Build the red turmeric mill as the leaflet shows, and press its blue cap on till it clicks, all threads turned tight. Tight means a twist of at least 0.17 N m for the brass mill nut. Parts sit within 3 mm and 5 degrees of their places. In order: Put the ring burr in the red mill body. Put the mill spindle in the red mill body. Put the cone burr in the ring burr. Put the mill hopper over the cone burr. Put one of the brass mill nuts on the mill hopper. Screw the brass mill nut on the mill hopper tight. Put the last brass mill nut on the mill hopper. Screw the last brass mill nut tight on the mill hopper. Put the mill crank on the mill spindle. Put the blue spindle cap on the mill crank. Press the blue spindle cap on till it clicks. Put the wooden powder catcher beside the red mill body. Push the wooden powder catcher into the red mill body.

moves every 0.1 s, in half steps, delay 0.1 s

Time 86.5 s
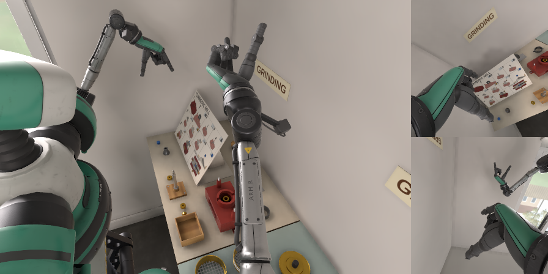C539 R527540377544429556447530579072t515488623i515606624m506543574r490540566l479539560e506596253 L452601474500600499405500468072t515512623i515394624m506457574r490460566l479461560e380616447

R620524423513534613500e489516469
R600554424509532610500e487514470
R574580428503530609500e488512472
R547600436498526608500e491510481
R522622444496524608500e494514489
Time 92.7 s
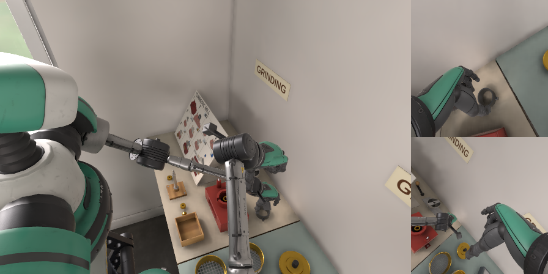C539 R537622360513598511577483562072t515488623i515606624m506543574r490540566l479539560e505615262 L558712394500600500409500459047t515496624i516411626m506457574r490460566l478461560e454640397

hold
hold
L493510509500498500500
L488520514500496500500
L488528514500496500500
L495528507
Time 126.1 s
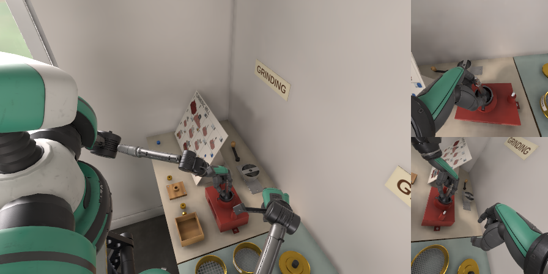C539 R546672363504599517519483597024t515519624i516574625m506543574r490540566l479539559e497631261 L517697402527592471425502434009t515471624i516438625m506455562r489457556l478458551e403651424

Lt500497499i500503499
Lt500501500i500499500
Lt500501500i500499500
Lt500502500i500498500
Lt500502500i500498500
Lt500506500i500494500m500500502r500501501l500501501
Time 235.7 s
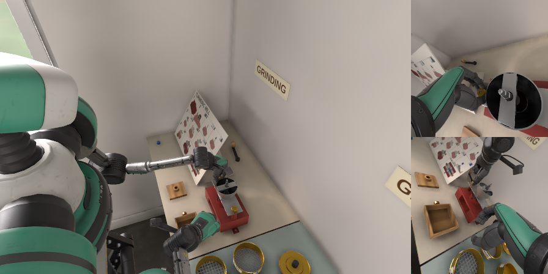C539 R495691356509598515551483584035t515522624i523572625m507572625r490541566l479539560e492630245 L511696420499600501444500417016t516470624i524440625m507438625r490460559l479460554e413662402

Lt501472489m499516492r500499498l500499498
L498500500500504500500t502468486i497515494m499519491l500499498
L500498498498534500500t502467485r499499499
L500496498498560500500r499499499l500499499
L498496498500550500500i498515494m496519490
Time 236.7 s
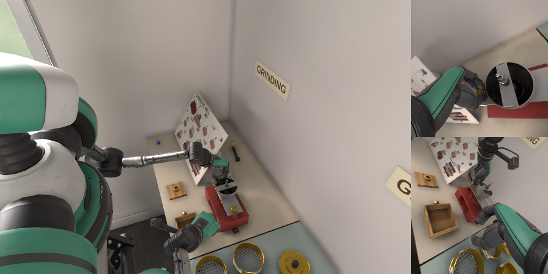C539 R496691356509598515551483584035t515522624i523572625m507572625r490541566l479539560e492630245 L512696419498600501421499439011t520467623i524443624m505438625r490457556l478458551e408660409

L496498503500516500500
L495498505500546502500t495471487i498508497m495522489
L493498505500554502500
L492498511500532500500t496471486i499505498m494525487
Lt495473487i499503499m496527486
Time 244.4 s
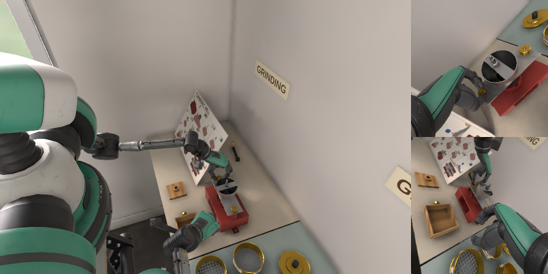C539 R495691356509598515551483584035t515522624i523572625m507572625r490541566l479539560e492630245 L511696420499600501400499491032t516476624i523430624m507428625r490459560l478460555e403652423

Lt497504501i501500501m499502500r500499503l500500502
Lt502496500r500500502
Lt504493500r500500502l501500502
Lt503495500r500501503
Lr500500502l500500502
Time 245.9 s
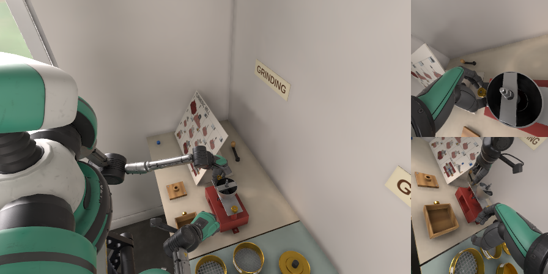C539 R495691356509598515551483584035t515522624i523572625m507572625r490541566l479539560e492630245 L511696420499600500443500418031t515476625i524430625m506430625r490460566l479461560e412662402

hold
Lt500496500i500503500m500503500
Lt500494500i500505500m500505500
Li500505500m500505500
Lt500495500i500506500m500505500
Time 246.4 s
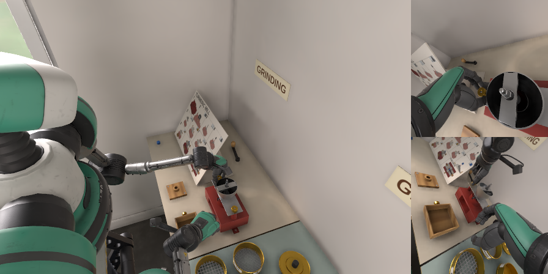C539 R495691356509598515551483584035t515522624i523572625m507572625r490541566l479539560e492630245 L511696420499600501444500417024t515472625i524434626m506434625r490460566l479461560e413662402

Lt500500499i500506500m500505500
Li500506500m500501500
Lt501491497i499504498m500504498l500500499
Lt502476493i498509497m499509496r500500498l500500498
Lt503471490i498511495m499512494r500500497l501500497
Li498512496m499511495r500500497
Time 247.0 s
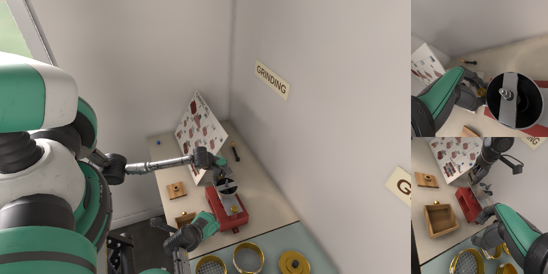C539 R495691356509598515551483584035t515522624i523572625m507572625r490541566l479539560e492630245 L511696420499600501444500417017t515470624i524438625m506437625r490460565l479461559e413662402

L500498502t502475491r500500497l501499497
Lr500500497
Lr500500497l500500498
Lt502472489i497514495m500513495r500500497l500500498
Lt503468487i497516494m500514494l500500498
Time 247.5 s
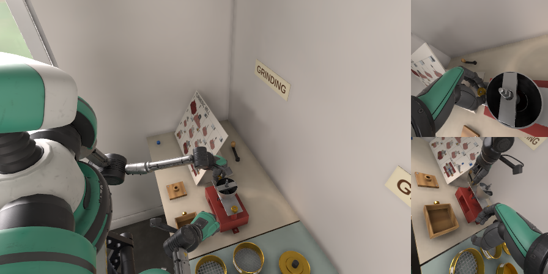C539 R495691356509598515551483584035t515522624i523572625m507572625r490541566l479539560e492630245 L511696420499600501444500417016t515469624i524438625m505438625r490461561l479461555e413662402

Lt503465484i496517493m500516492r500499497l500499498
L500498502500518500500l500499498
L500496502500550500500e471488547
L500496500500558500500r500499499l500499499
L498496500500536500500
hold
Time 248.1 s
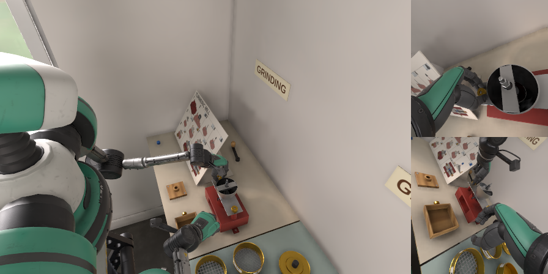C539 R495691356509598515551483584035t515522624i523572625m507572625r490541566l479539560e492630245 L511696420498600501423500436015t519468624i522439625m506438625r490459557l478459552e408660409

L500496500t498466484r499499499l500499499
hold
L500496500500506500500
L500498502500534500500t496467484i499517493r500498499
L498498502500558500500
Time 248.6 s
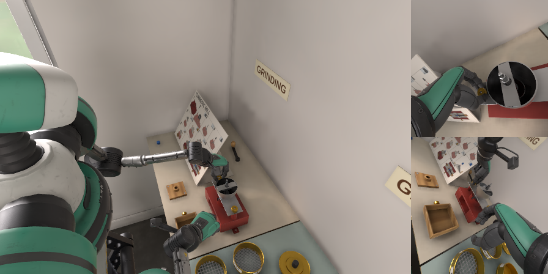C539 R495691356509598515551483584035t515522624i523572625m507572625r490541566l479539560e492630245 L511696420498600501420499440015t519468624i522439625m506438625r490458556l478458551e407659411

L498498502500548500500
L498498502
Lt494467484i496515494
hold
hold
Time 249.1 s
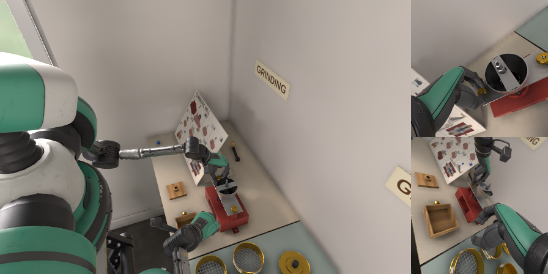C539 R495691356509598515551483584035t515522624i523572625m507572625r490541566l479539560e492630245 L511696420499600501407499462015t519468624i525439625m505438625r490457555l478458550e404657416

L500498502500534502500
L500498502500562502500
L500498502498552500500
Lt496467485
L500498500
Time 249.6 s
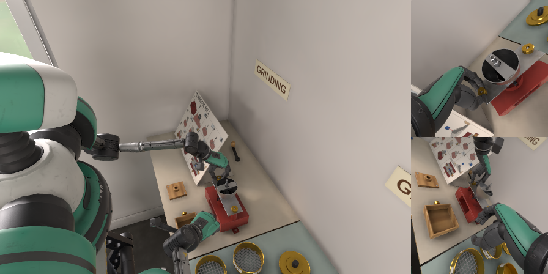C539 R495691356509598515551483584035t515522624i523572625m507572625r490541566l479539560e492630245 L511696420498600501401498489015t517468624i523437625m505438625r490457555l478458550e403653423

L500498500500502500500
hold
hold
L500498500500534500500t494467485i498518493
L500500500500562500500
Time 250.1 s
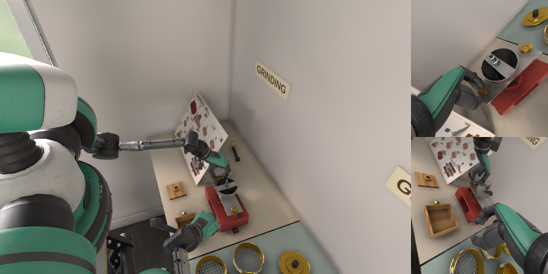C539 R495691356509598515551483584035t515522624i523572625m507572625r490541566l479539560e492630245 L511696420498600501400498491015t517468624i523437625m505438625r490457555l478458550e403652423

L502500500498552498500
L502498498498524498500
L499498494t508474489i495519493m500512494
Lt514485493m499513494
Lt514485493
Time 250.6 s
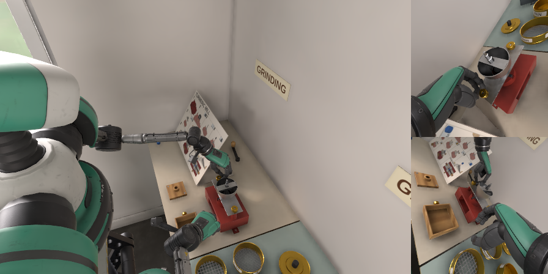C539 R496691356509599514551483584035t515522624i523572625m507572625r490541566l479539560e492630245 L512696421500600501402500521000t504450616i525442624m506442623r490457555l478458550e405648429

Lt512488495i497512495m500511495r500500501l500501501
Lt511503502i498503498m501502498r500502504l501502504
Lt509520506i500493500m501492501r500503508l501502507
Lt508526508i500489501m500489502r500502505l500501504
Lt509529507i500489501m500490502
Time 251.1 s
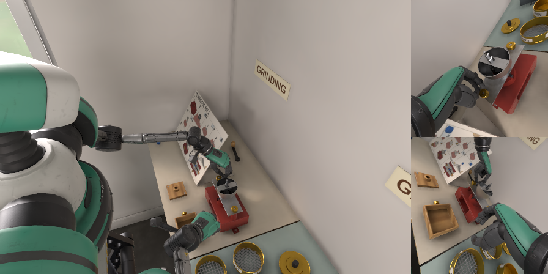C539 R496691356509599515551483584035t515522624i523572625m507572625r490541566l479539560e492630245 L512696421500600501402500521000t505452617i524440624m506440623r490459560l479460554e405648429

Lt510525505i499493501r500500502l500500502
Lt511518502i499498500
Lt503502500r500500502
Lt499494500r500500502l501500501
Lr500500502
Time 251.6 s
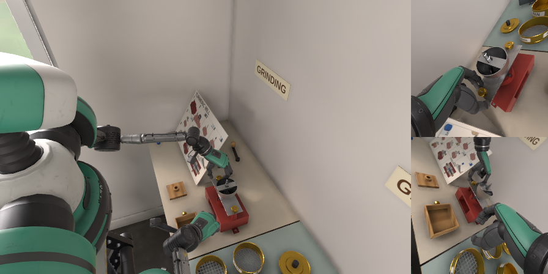C539 R495691356509598515551483584035t515522624i523572625m507572625r490541566l479539560e491630245 L511696420499600501402499521040t519485625i524430625m506430625r490460564l478460558e404648429

Lt498495500l500500501
Ll500501501
hold
L500500500500494500500
L500500498500468502500
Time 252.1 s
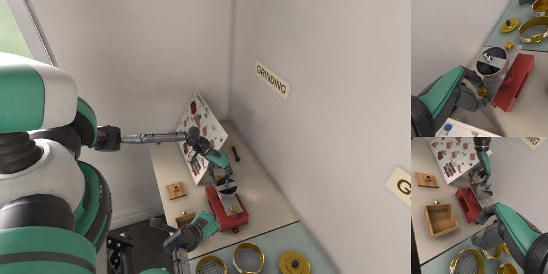C539 R495691356509598515551483584035t515522624i523572625m507572625r490541566l479539560e492630245 L511696420499600501402499521032t515477625i524430625m506430625r490460566l479461560e404648428

L499500496500436502500
L502500498502418500500
L502500498502414498500
L502498500502414500500
L502498500502414500500
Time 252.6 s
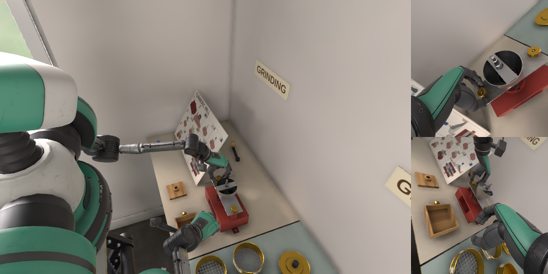C539 R495691356509598515551483584035t515522624i523572625m507572625r490541566l479539560e492630245 L511697420499600500407499464032t515477625i524430625m506430625r490460566l479461560e405657416

L502498502502414500500
L502500500502420500500
L502498500500448500500
L500500498500478500500
hold
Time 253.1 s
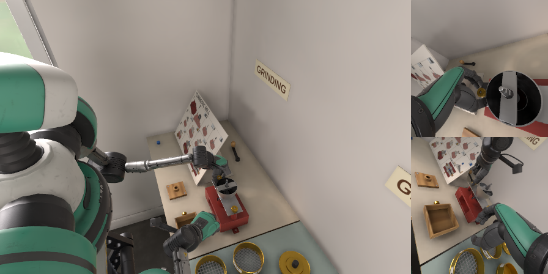C539 R495691356509598515551483584035t515522624i523572625m507572625r490541566l479539560e492630245 L511696420499600500442500418032t515477625i524430625m506430625r490460566l479461560e413661403

hold
hold
Lt500494500i500504500m500505500
hold
L500498500t500494500i500504500m500505500
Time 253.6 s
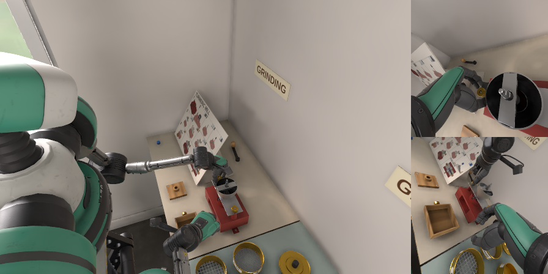C539 R495691356509598515551483584035t515522624i523572625m507572625r490541566l479539560e492630245 L511697420499600501444500417030t515475625i524431625m506431625r490460566l479461560e413661403

Lt500495500i500504500m500505500
Lt500500499i500504501m500506500
Li500504500m500500499
Lt500500499i500506500m500500499
hold
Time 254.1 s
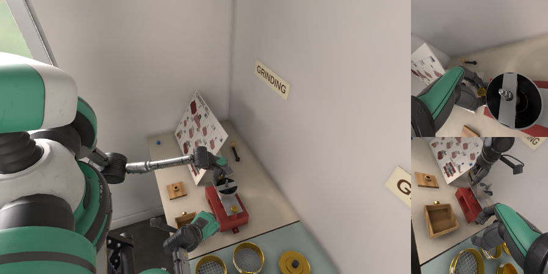C539 R495691356509598515551483584035t515522624i523572625m507572625r490541566l479539560e492630245 L511696420499600501444500417021t515472624i524437626m507436626r490460566l479461560e413661403

Lt501487497i499506498m499509498r500500499l500500499
Lt502478493i498510496m499513495r500500497l501500497
Lt502474491i498512495m499514494
Lr500500497l501499497
Lm500514494r500500497l501499497
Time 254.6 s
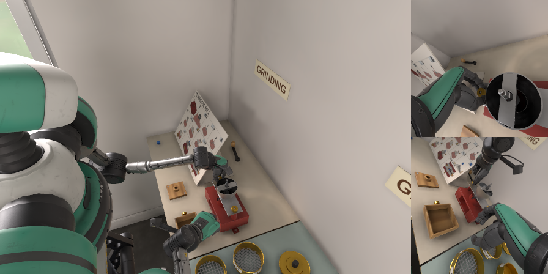C539 R495691356509598515551483584035t515522624i523572625m507572625r490541566l479539560e492630245 L512696420499600501444500417016t516470624i524440625m506438625r490460563l479461557e413661403

hold
Lr500500497l500500498
hold
Lr500499497l500500498
L500498500500506500500
L500498500500534500500
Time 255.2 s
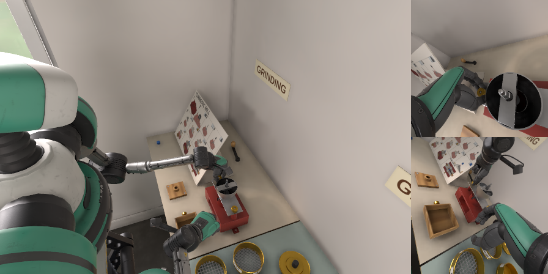C539 R495691356509598515551483584035t515522624i523572625m507572625r490541566l479539560e492630245 L511696420499600501443500418016t516470624i524440625m507438625r490459558l479460553e413661403

L500496498500560500500r499499498l500499499
L500496498500550500500t500474490i497512496
L500496498t499470488i497514495m499515494
Lt499468485i497517493m499516492r500498499l500499499
Lt499466485i497518493m499517492
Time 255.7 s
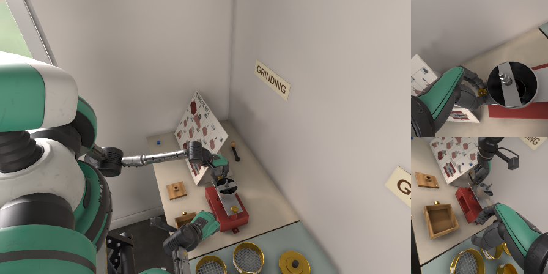C539 R495691356509598514551483584035t515522624i523572625m507572625r490541566l479539560e492630245 L511696420498600501422499438015t519469624i524439625m506439625r490458556l478459551e408660409

hold
L500496498500518500500t498467485
L500498498500550500500
L498498498500556500500
L498498500500534500500
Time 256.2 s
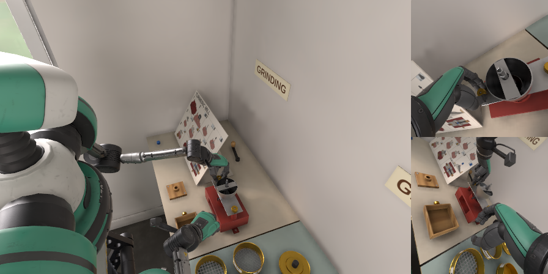C539 R495691356509598515551483584035t515522624i523572625m507572625r490541566l479539560e491630245 L512696419499600501409499459013t519468624i524442625m506438626r490457556l478458551e405657415

Lt497468485i497514494m499519491
hold
hold
L497498507500532502500t497469486i498511495m501520490
L495498507500560502500
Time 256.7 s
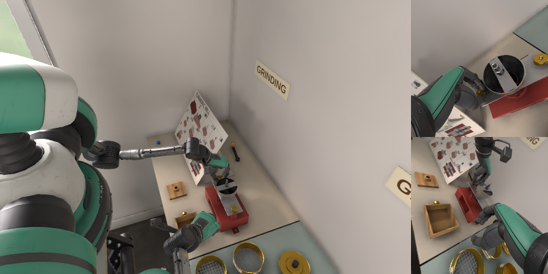C539 R495691356509598515551483584035t515522624i523572625m507572625r490541566l479539560e492630245 L512696419499600501406499465011t518467623i523445624m503438626r490457556l478458551e405657416

L495498509500550500500
Lt494471486m504521489
hold
Lt490472486m504521488
hold
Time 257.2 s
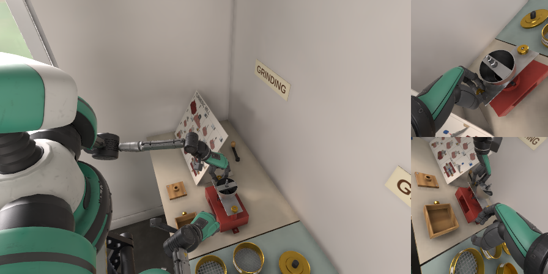C539 R495691356509598515551483584035t515522624i523572625m507572625r490541566l479539560e492630245 L511696419499600501400499492008t521464623i524444624m500439625r490457556l478458551e403653423

R508494489t500496500i500503500m500503500 Lt495486495i498506498m502512495
R525482466 Lt501499500i500498501m492503499
R545470440t500497500e497444442 Lt503501500i502493502m491501500
R559460424498500500500 L498498512500498502500t502502500i502493502m495501499
R566454419494500503500 Lt500502499i500496500m498500499
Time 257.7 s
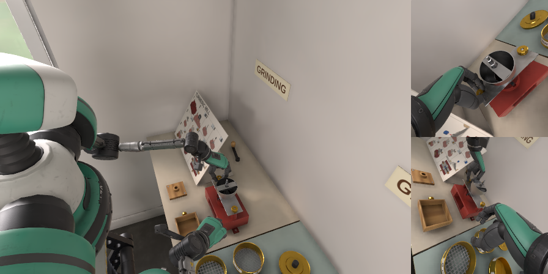C539 R502687347510598515551482584041t515518624i523575625m507575625r490541566l479539560e491625239 L511696419499600501400499492011t522466623i524443624m501437626r490457556l478458551e403653423

R567450425490500504500 Lt498503500i500497500m499498499
R563448438488502504500 L499490504t495509500i500490500m502491500r500502504l500501504
R559448450486502504500 L499470504t493512501i500487501m503492500r500501503l500501503
R555446463486502504500 L498450502t494510501i499488501m504494500r500502507l501502505
R551442474488502504500 L498438500t497504501i499495501m503498500r500501504l500500503
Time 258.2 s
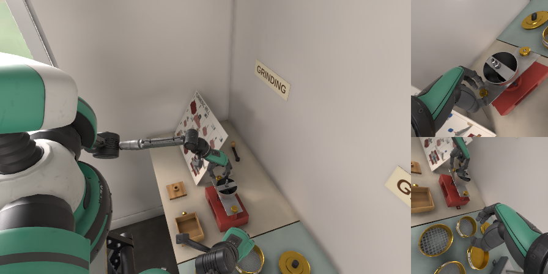C539 R518675331507600506552491585041t515518624i523575625m507575625r490541566l479539560e488608226 L511692420498600501400498491033t517477624i525430625m502429625r490458559l478459554e403652424

R547430487492504503500 L502428490500502500500t499500500i499500500m503499500r500500504l500500503
R547418493 L510420470i500502500m503500500r500500502l500500503
R548408499500502502500 L513424455500504498500t500499500r500500502l500500502
R547406501504502501500e506468501 L516436445502506498500l501500501
R543406501506502501500e507466503 L520446434502508498500r500500502l501500501
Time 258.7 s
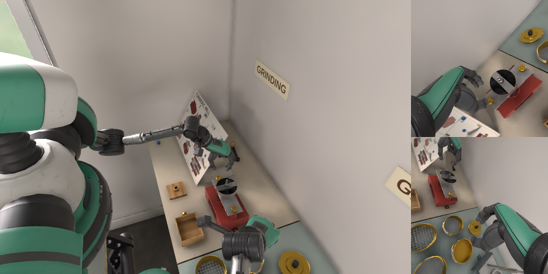C539 R530655328505600502554496584041t515518624i523575625m507575625r490541566l479539560e489601226 L513674414500600501400500494035t515479624i524428625m506428625r490459564l478460558e408650426

R541404502506502499500 L524446417501514496500r500501501
R545402501 L526452409499520494500r500501501l500501501
R548396499504500499500 L525460411499522492500
R548402497504500499500 L525468413498524490500
R542420494 L523472411498526490500
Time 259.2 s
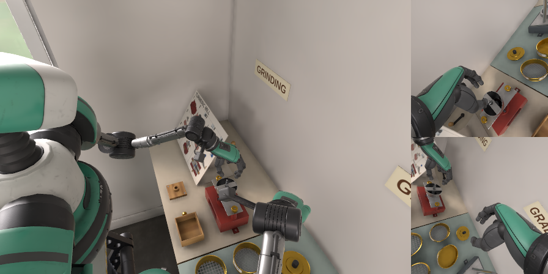C539 R542630328505600507555492583041t515518624i523575625m507575625r490541566l479539560e491593228 L519662393505600502400504508035t515478624i524428625m506428625r490460566l478461560e420650421

R527450494 L522476410497524492500
R514476496 L521480414497518494500
L521482416497512496500
L521484414497510496500
L520488418497510496500
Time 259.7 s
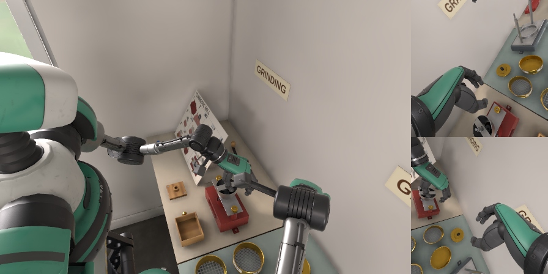C539 R547621327505600507555491583041t515518624i523575625m507575625r490541566l479539560e493591230 L525657371510600499403510524035t515478624i524428625m506428625r490460566l478461560e430651414

L517490429497512496500
L513494451497510496500
L506496475
hold
hold
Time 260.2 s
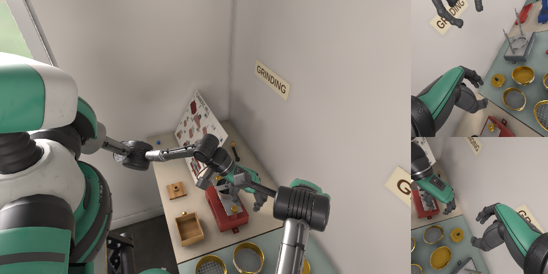C539 R547621327506600507555491583041t515518624i523575625m507575625r490541566l479539560e493591230 L529655357512599497406512531035t515478624i524428625m506428625r490460566l478461560e437650407

L498500502
hold
hold
B500503504
B499510516
B498520532
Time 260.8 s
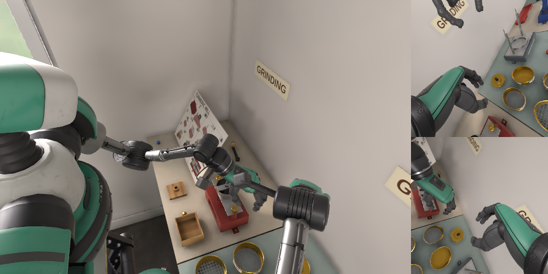C539 R547621328506600507554491583041t515518624i523575625m507575625r490541566l479539560e493591230 L529655358512599497406513531035t515478624i524428625m506428625r490460566l478461560e437650407

B497531549
B496539561
B495545570
B495546573
B495545572
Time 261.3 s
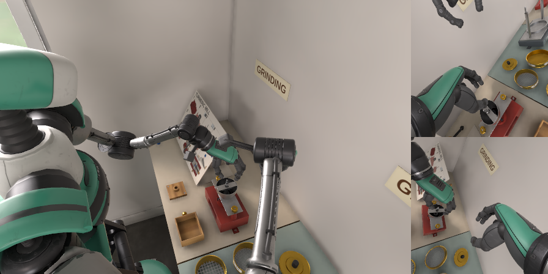C539 R538621365504600508539491592041t515518624i523575625m507575625r490541566l479539560e502591259 L515656391512599499402512514035t515478624i524428625m506428625r490460566l478461560e416650424

B496540565
B497533553
B498524538
B499513521
B501507512
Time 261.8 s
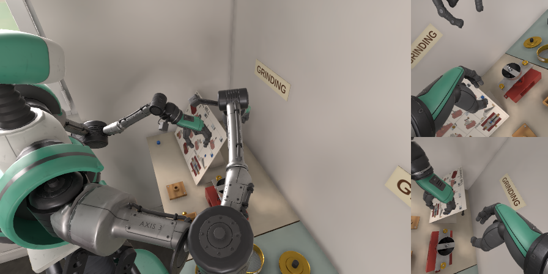C539 R517621407503600508519492598041t515518624i523575625m507575625r490541566l479539560e505591296 L490655428513599501401513493035t515478624i524428625m506428625r490460566l478461560e387650439

B506508517
B512517533
B518526550
R493502521498500500500 B522534563
B524539571
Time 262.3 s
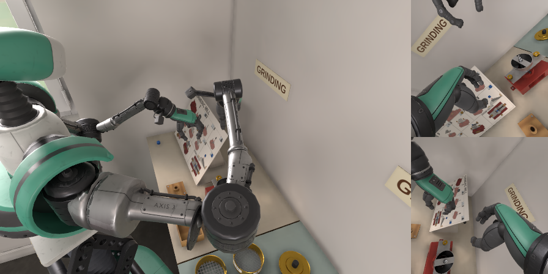C539 R512621422501600510510490599041t515518624i523575625m507575625r490541566l479539560e509591314 L482655441512599504402512484035t515478624i524428625m506428625r490460566l478461560e377650445

B524540573
B522537570
B520532562
B516525550
B511517534
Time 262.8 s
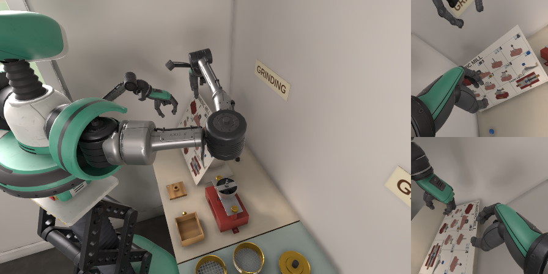C539 R483621476499600508484492598041t515518624i523575625m507575625r490541566l479539560e510591371 L450656487511599505410513459035t515478624i524428625m506428625r490460566l478461560e348650461

B505508516
hold
hold
hold
hold
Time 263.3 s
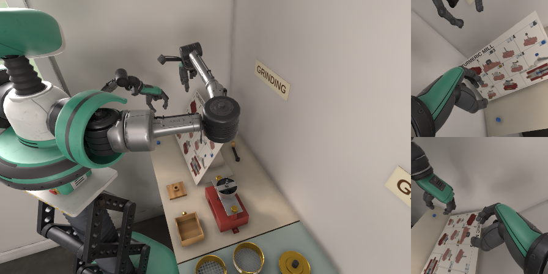C539 R478621483499600509480491598041t515518624i523575625m507575625r490541566l479539560e510591376 L444655492511599506412513455035t515478624i524428625m506428625r490460566l478461560e344650462

hold
hold
hold
hold
hold
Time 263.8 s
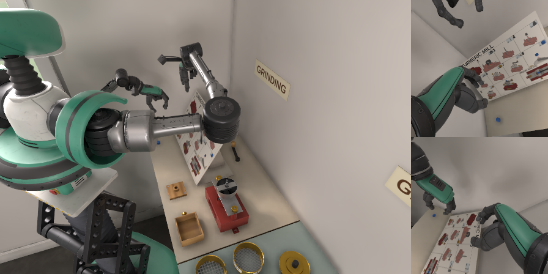C539 R478621484499600509480491598041t515518624i523575625m507575625r490541566l479539560e510591376 L444656492511599506412513455035t515478624i524428625m506428625r490460566l478461560e344650462

hold
R498502500 L500502500
R498510502e501522504 L498510502e500510500
R500522502e501544506 L498522500e500524500
R500538500e501562508 L500536500e502540502
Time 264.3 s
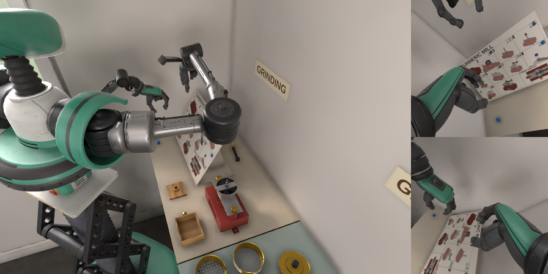C539 R478622483499600509480491598041t515518624i523575625m507575625r490541566l479539560e510592376 L444656492511599506411513455035t515478624i524428625m506428625r490460566l478461560e344651462

R500544500e501568508 L502544500e503548504
R500554500e501572508 L502552500e500552502
R500554500e501570506 L500554500e498552500
R500548500e501562506 L498550500e500550500
R500544500e503558506 L498544500e503548504
